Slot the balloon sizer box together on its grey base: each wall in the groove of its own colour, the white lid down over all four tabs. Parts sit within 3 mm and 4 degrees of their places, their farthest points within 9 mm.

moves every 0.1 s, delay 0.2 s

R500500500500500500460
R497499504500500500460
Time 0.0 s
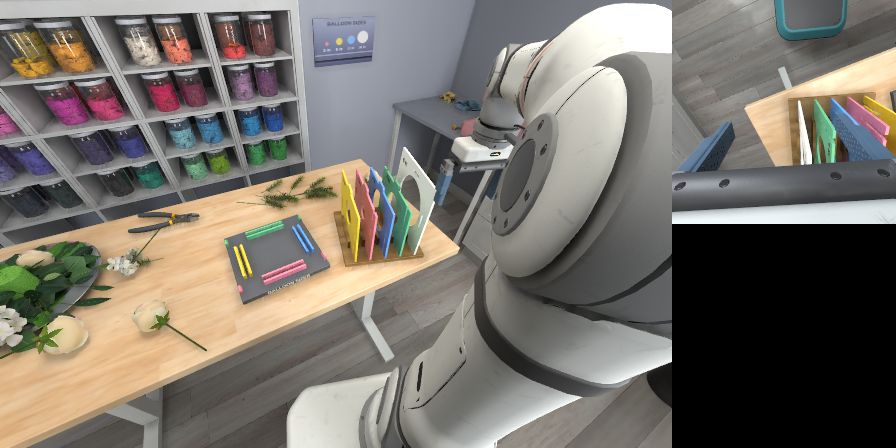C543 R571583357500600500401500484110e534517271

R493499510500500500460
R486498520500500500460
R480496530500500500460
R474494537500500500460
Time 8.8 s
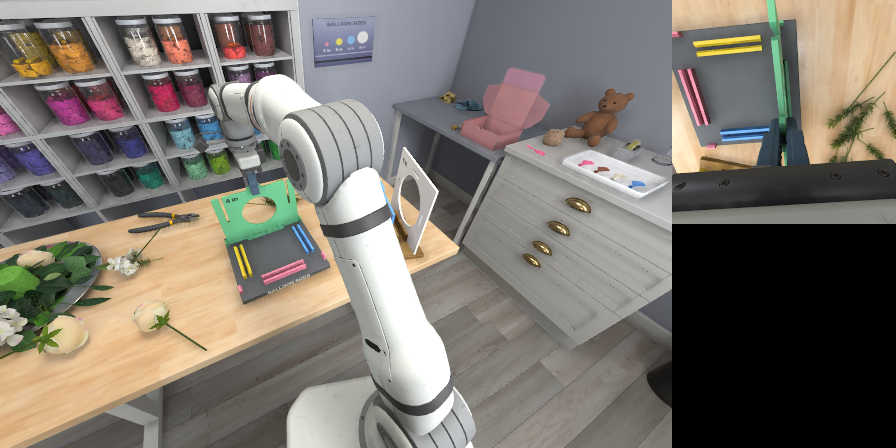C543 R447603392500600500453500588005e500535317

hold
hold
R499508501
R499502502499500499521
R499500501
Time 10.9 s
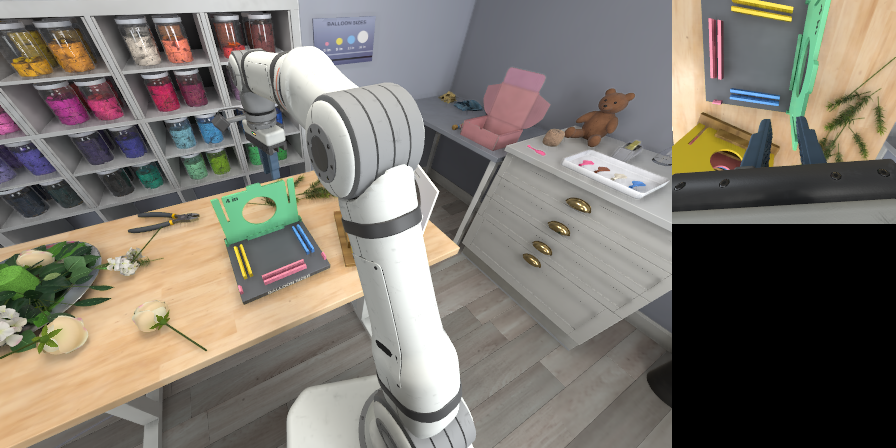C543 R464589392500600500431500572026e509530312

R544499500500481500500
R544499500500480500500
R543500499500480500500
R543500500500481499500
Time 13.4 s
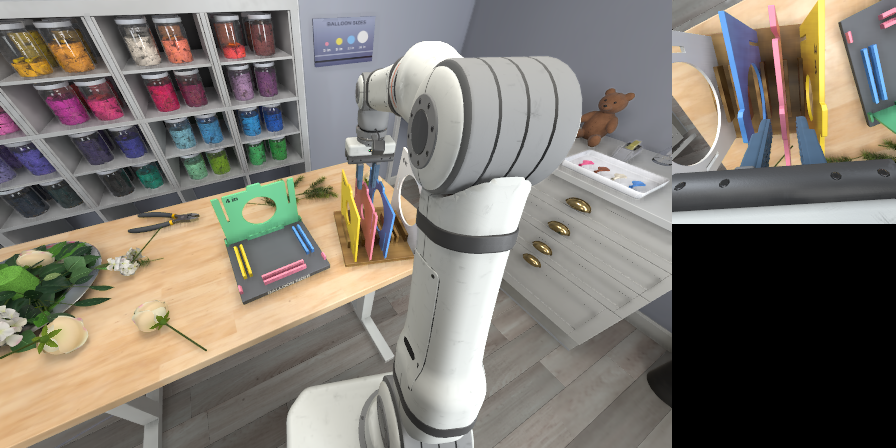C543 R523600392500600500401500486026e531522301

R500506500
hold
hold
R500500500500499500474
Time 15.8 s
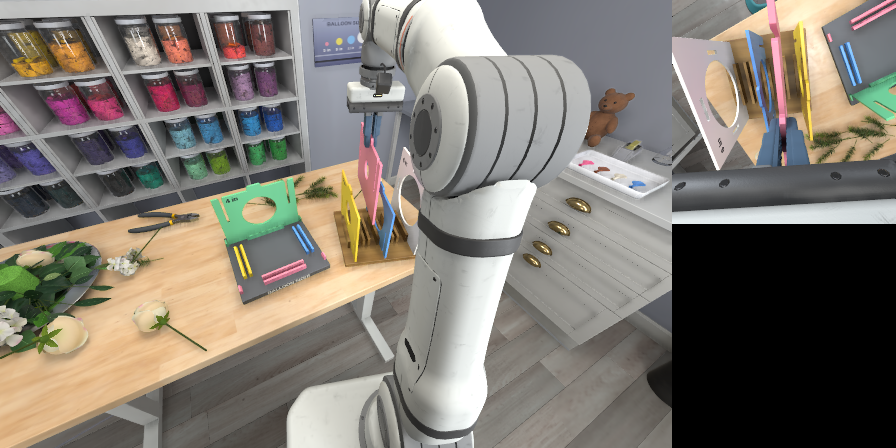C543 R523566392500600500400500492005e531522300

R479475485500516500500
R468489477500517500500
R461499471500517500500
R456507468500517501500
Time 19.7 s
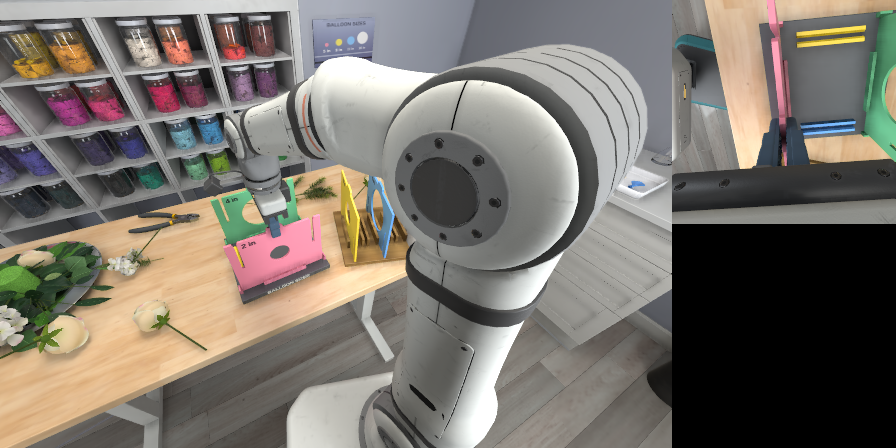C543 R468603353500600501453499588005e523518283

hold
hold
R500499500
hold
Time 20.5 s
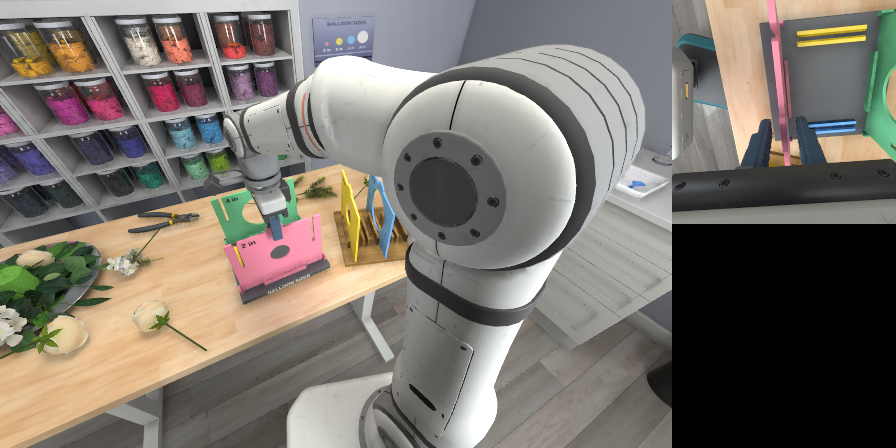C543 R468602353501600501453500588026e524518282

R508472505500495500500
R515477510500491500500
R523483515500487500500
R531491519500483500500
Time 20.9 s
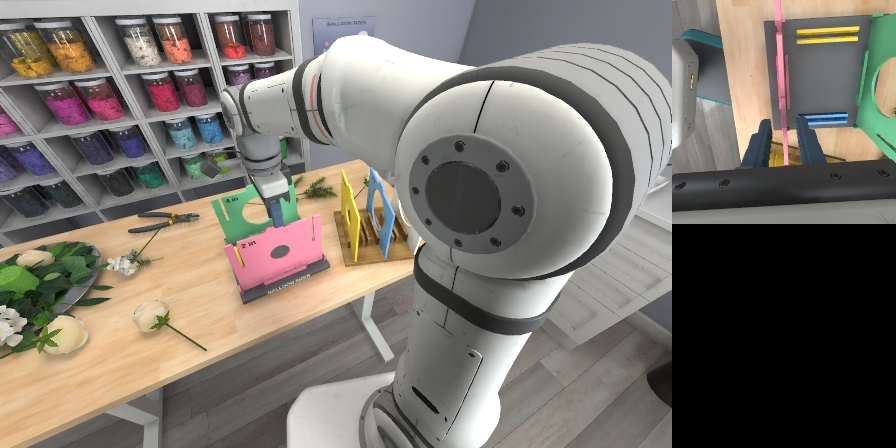C543 R470592354500600501448500586026e525518281

R535496522500481500500
R536499522500481500500
R536500523500482500500
R536501523500482499500
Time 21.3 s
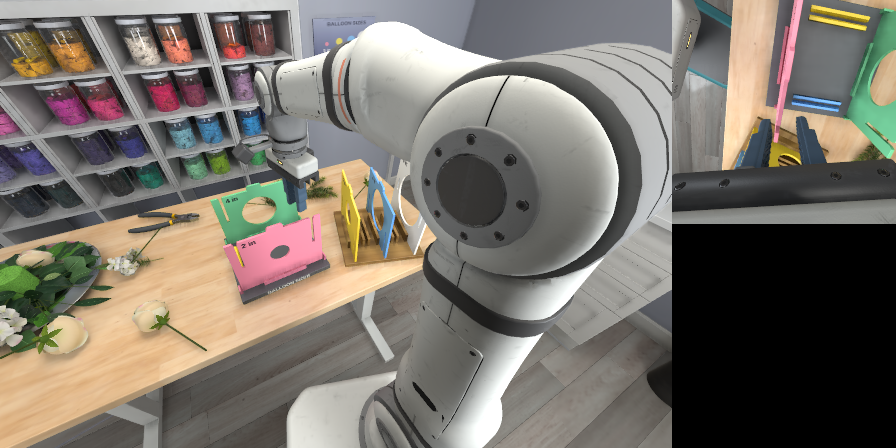C543 R483589362500600500429500571026e527518281

R537501523500481499500
R538500523500480499500
R538500523500481500500
R537500523501481500500
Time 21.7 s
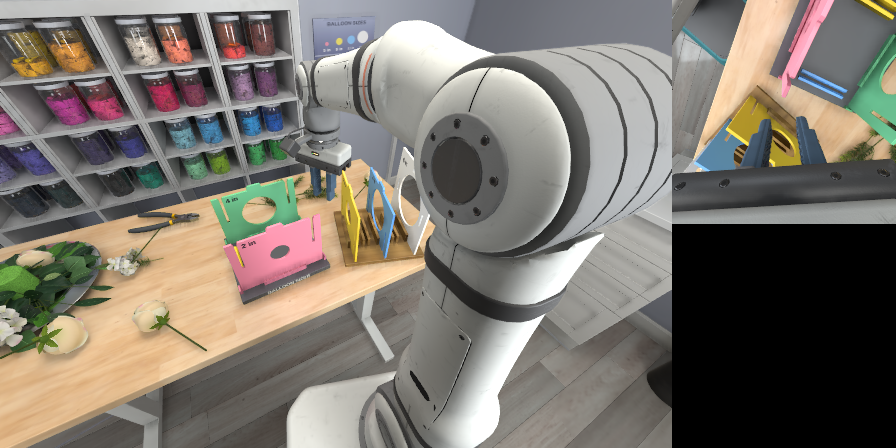C543 R498589371500600500414500550026e528518283

R536500523501481499500
R536500523500481499500
R537500523500481499500
R537501523500481500500
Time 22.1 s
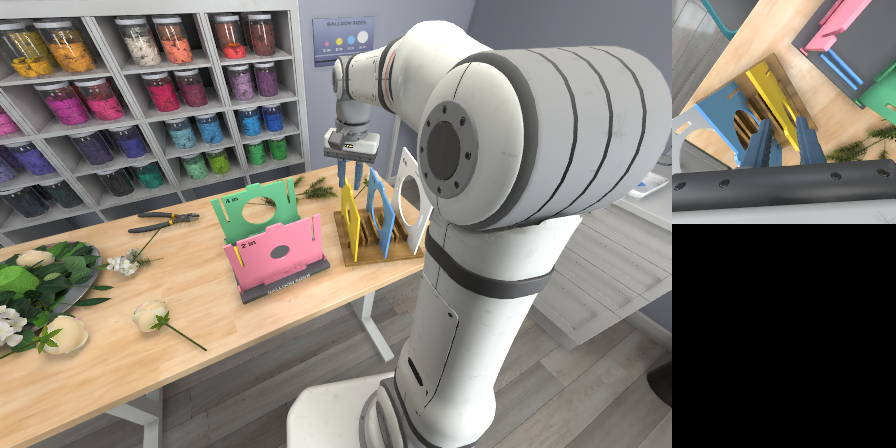C543 R513589380500600500403500525026e530519288

R536502522500481500500
R531504519500483500500
R526506516501486499500
R517508510501490499500
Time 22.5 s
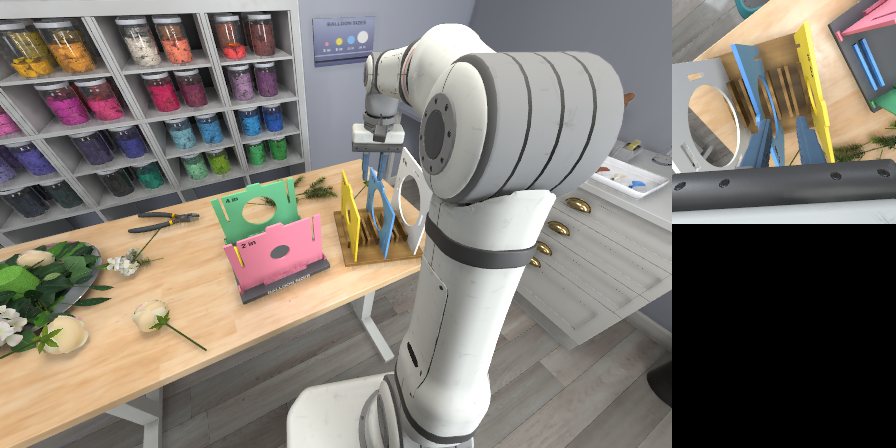C543 R528590389500600500400500499026e532520296

R510508506500493499500
R505506503500496500500
hold
hold
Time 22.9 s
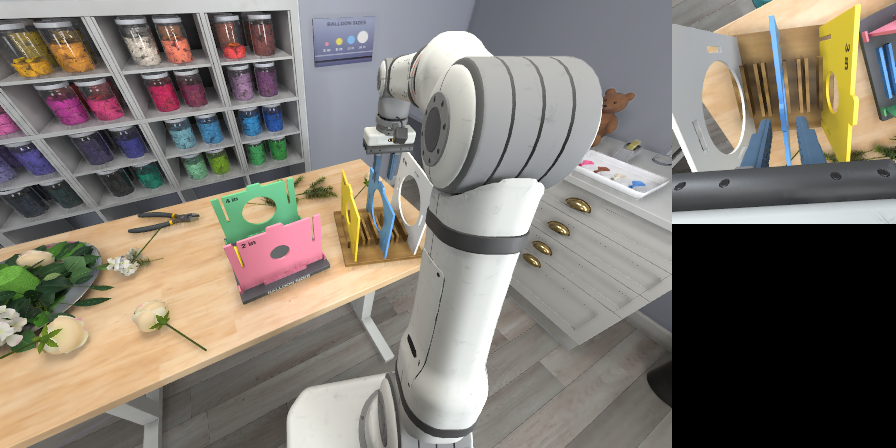C543 R534593393500600500401500486026e533522301

hold
hold
R499505501
R499511501
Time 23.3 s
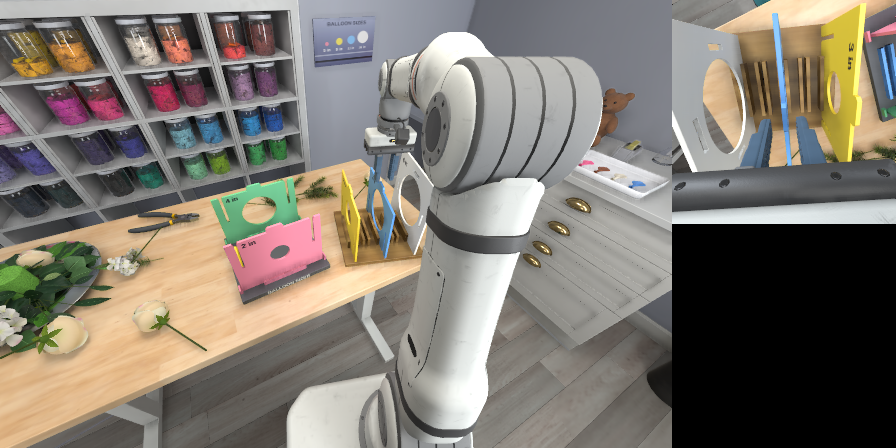C543 R534593393500600500401500485026e534522301

R499518501
R500522500
R500520500
R500516500
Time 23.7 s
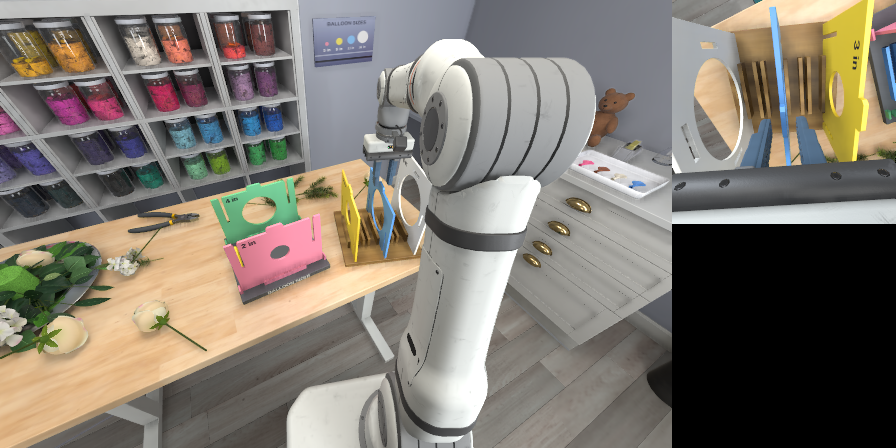C543 R534598393500600500401500485026e533522302

R500509500
hold
hold
R500499500500500500474
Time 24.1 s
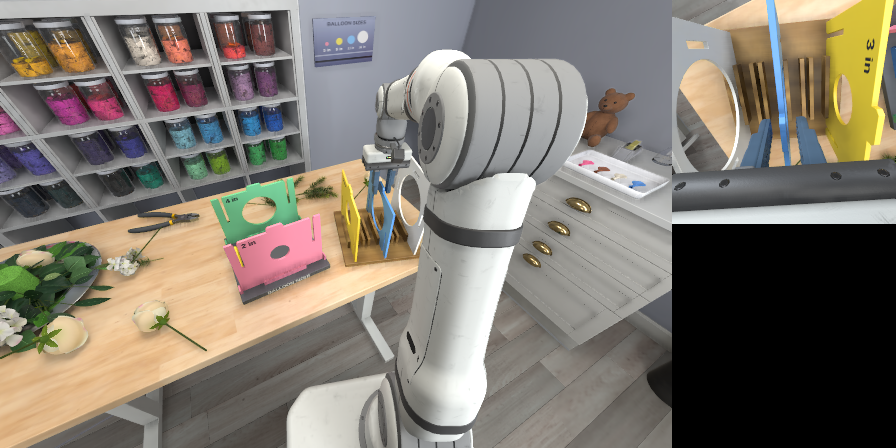C543 R534604393500600500401500485026e533523303

hold
hold
hold
hold
hold
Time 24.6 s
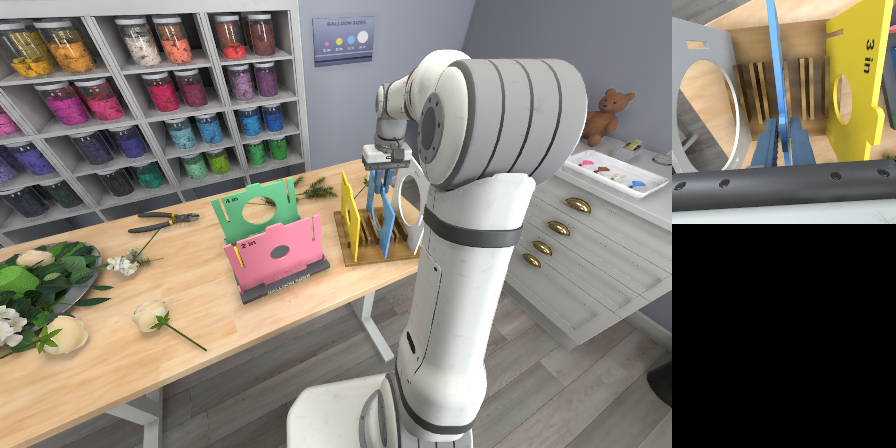C543 R534604393500600500401500485008e533523303

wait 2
R500491500
R500480500
R500465500
R500455500
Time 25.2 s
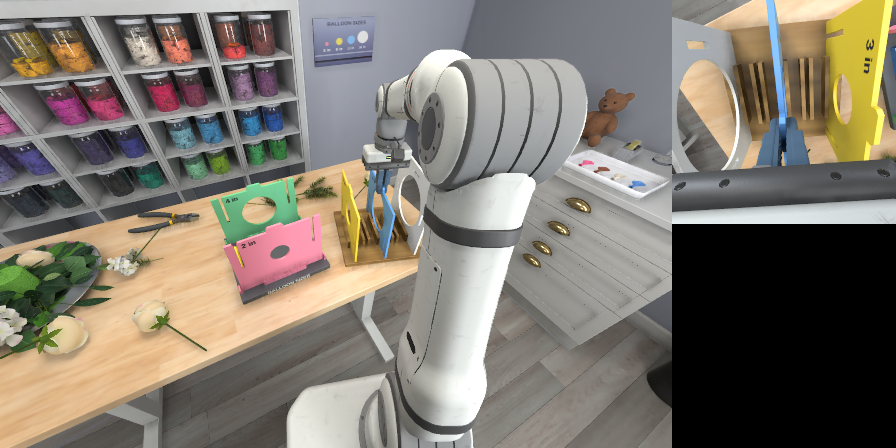C544 R534603393500600500401500485005e533523303

R500448500
R499445500
R499443501
R498444501
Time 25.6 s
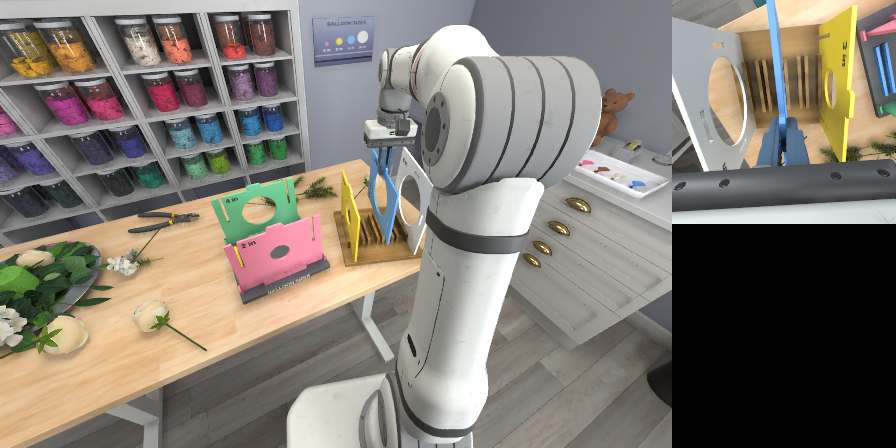C543 R534586393500600500401500485005e533522300

R495449500500499500500
R488456498500497500500
R476468495500495500500
R464480493499494500500
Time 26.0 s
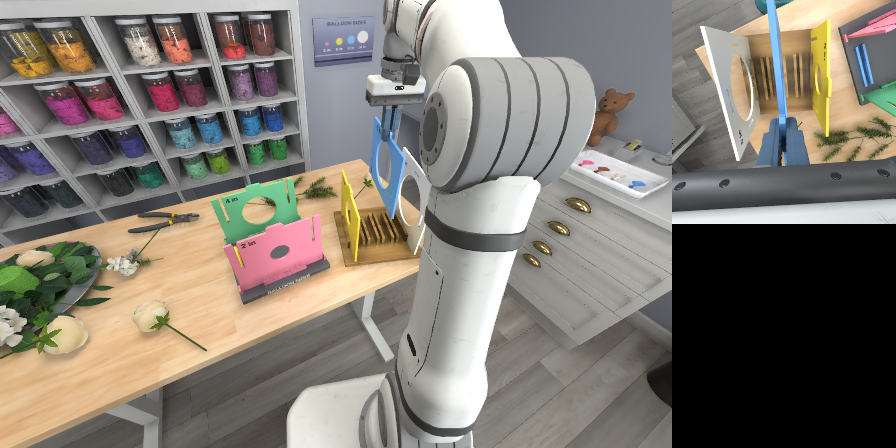C543 R533564393500600500401500485005e533522302

R453490491499492500500
R447496490500491500500
R444500489500490500500
R443501488500490501500
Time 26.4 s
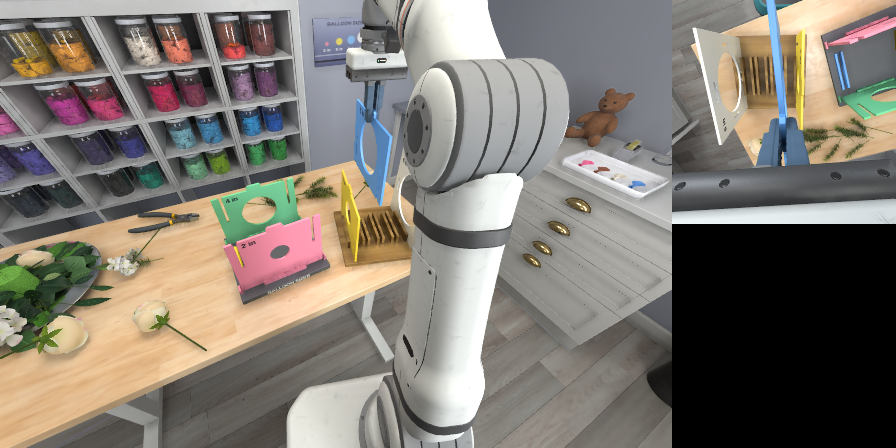C543 R520554391501600500403500477005e530523303

R444501489500490501500
R446502490500491501500
R450504490500492500500
R457507492500493500500
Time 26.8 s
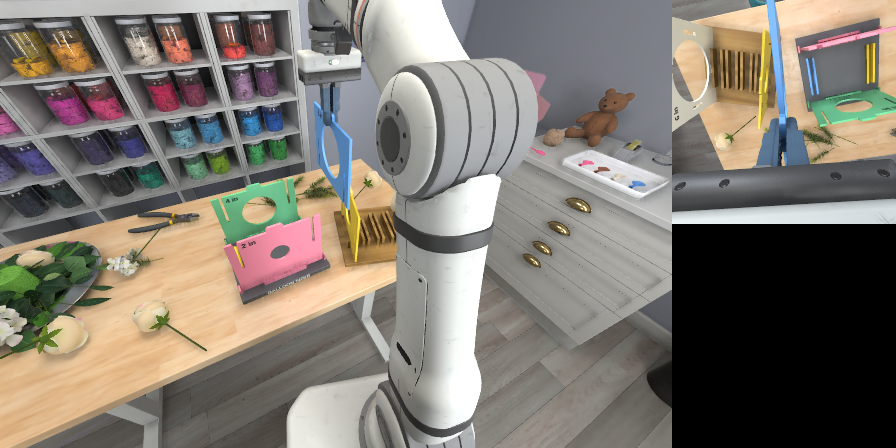C543 R497554387501600500407501463005e523523302

R470508494500495501500
R483509497500497501500
R493505498
R498502499500499500500
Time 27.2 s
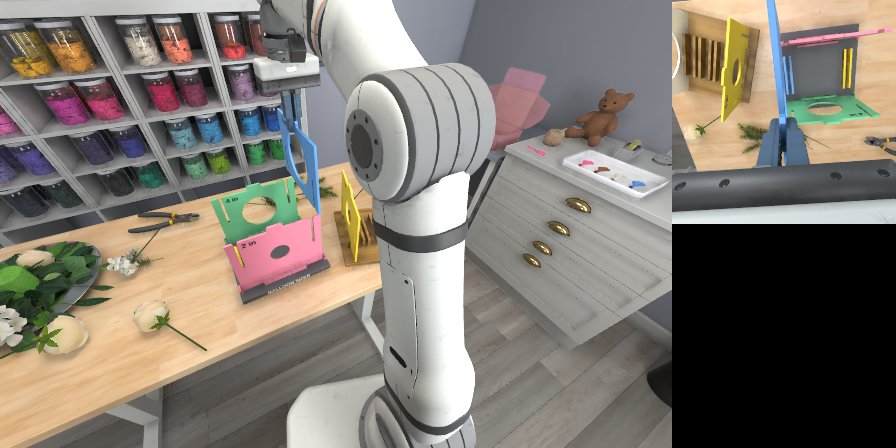C543 R480557383501600500411501454005e518524303

hold
hold
hold
R500502500
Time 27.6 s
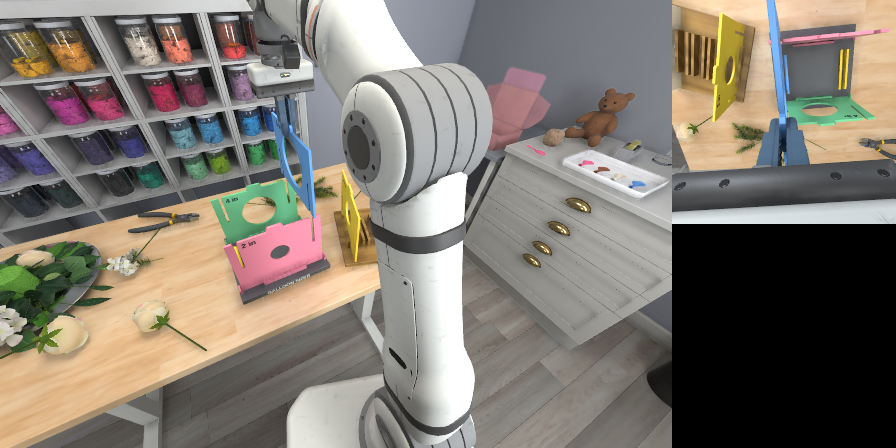C543 R478558383500600500412500453005e517524302

R500505500
R500508499
R500510499
R500514499
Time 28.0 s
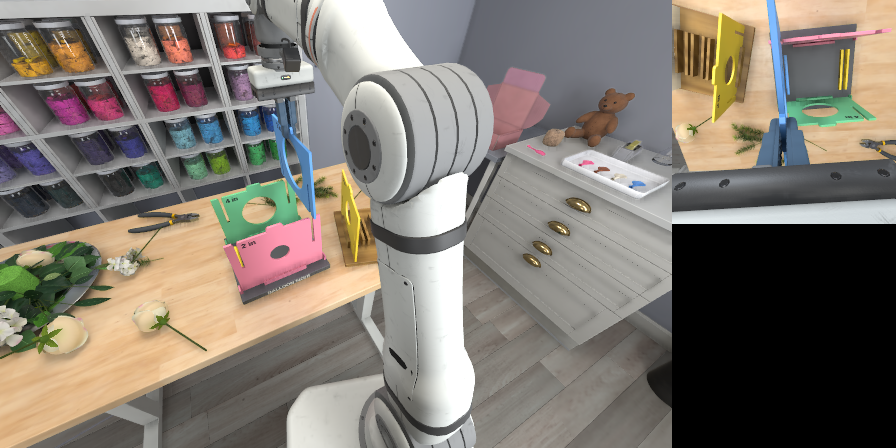C543 R478560383500600500412500453005e517524302

R500518500
R500525500
R500531500
R500534500
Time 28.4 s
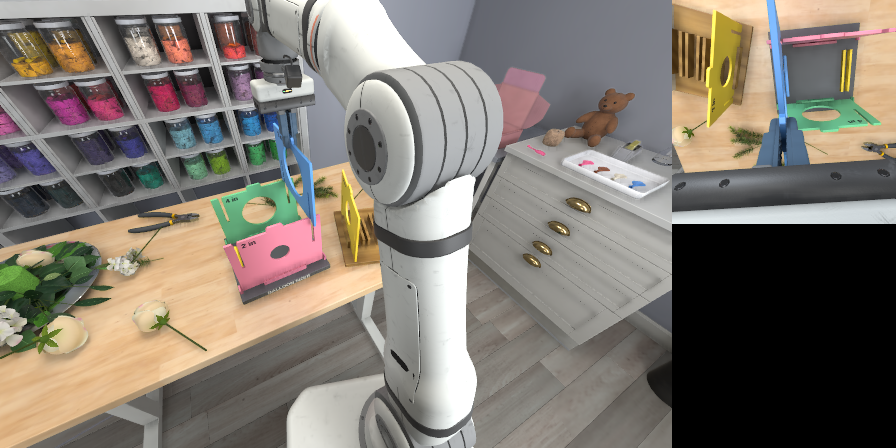C543 R478566383500600500412500453005e518523301

R500532500
R500525500
R500517500
R500512500
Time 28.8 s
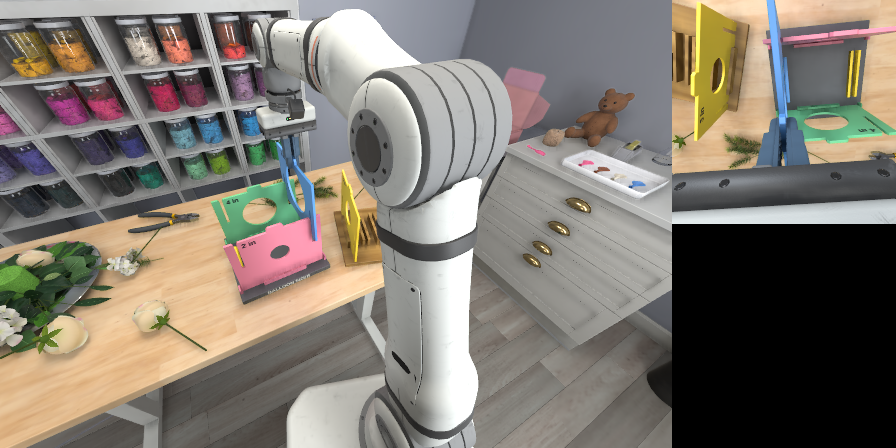C543 R478578383500600500412500453005e519523300

R500510500
R500509501
R500510501
R500510501
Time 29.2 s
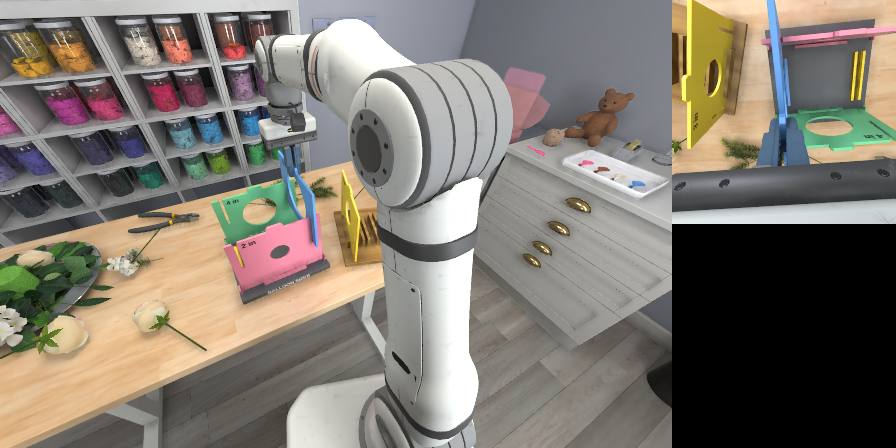C543 R478583383501600500412500453005e519523300

R500508500
R500505500
hold
hold
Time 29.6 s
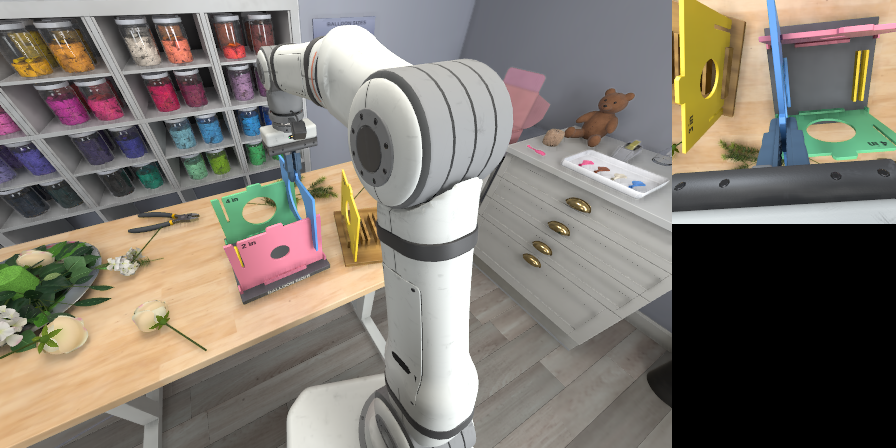C543 R478587383500600500412500453005e519523299

hold
R501505500
R501511500
R500518500
R500521500
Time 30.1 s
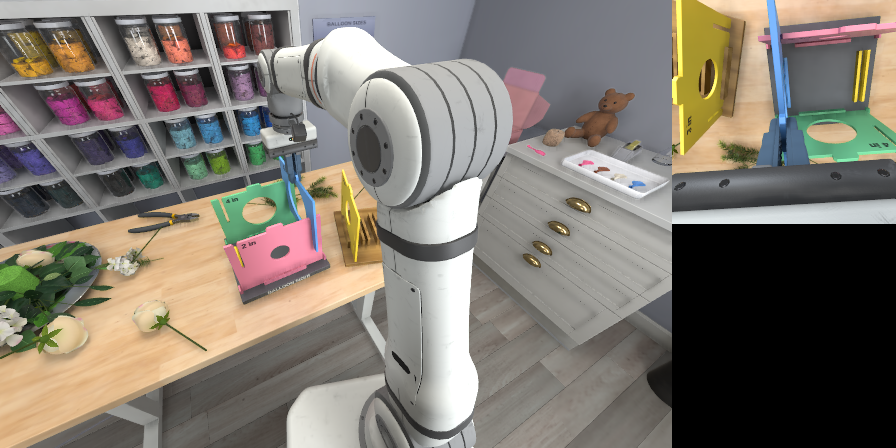C543 R478588383500600500412500453005e519523299

R500522499
R501522499
R501519499
R501516499
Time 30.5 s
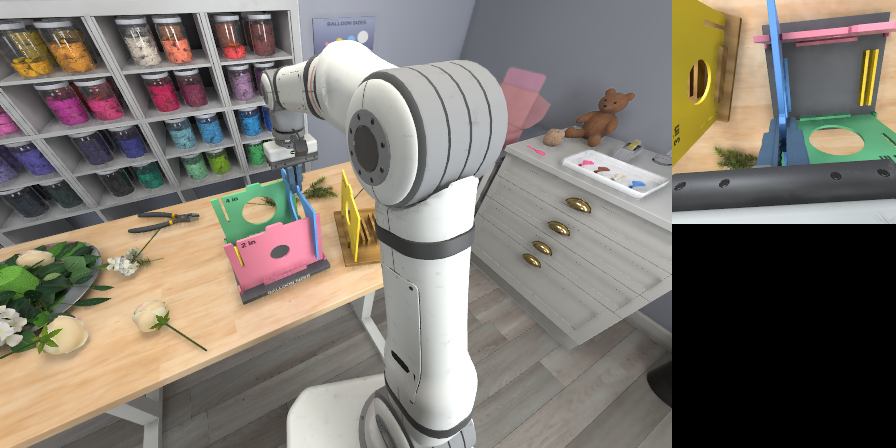C543 R477596383500600500412500453005e518523300

R501514499
R501513499
R501511500
R500509500
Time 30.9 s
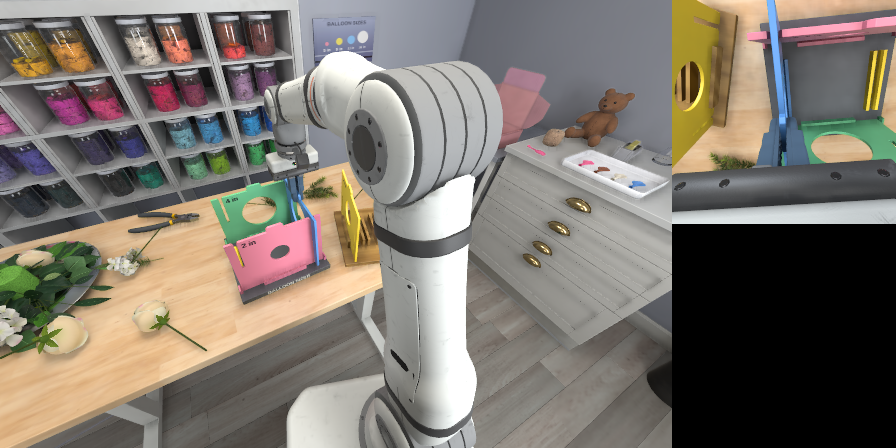C543 R478602383500600501412500453005e518523301

R501509499
hold
hold
R501505500
R500502500500500500521
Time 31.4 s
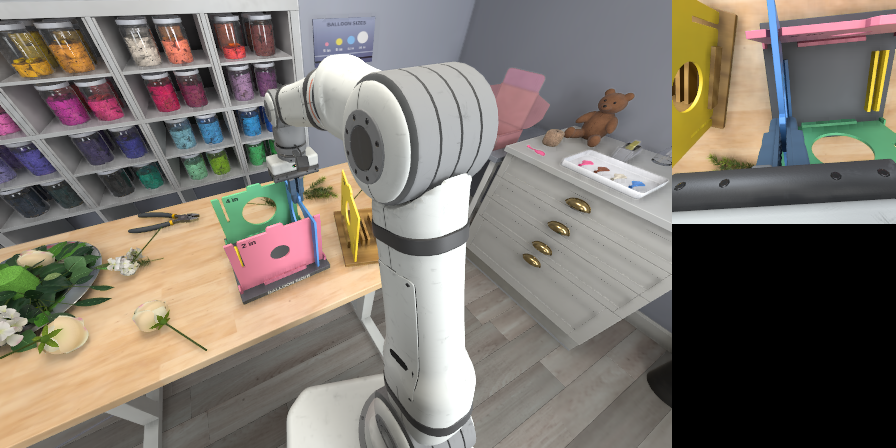C543 R477603383500600500412500453005e518523302

R500501500
hold
hold
hold
hold
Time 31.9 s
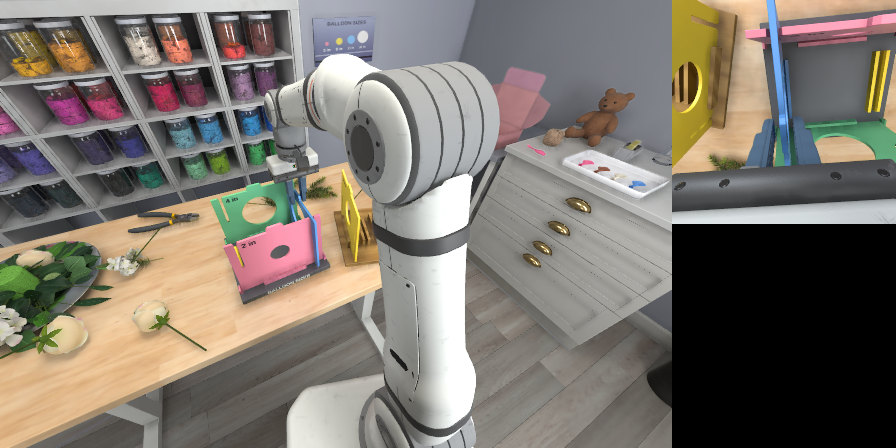C543 R478603383500600500412500453024e518523301

R500498500
R500491500
R501482500
R503473500500501500500
R506468501500502500500
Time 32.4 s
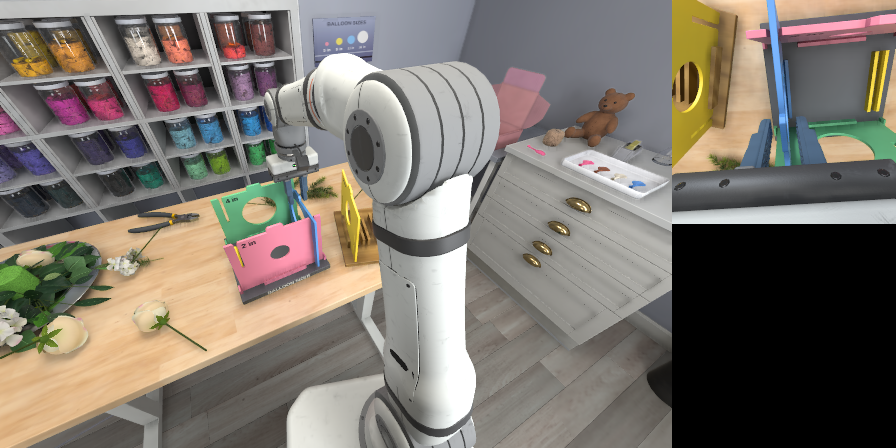C543 R478602383500600500412500453026e518523301

R514470503500504500500
R523477506500506500500
R533488508499509500500
R540496509499511500500
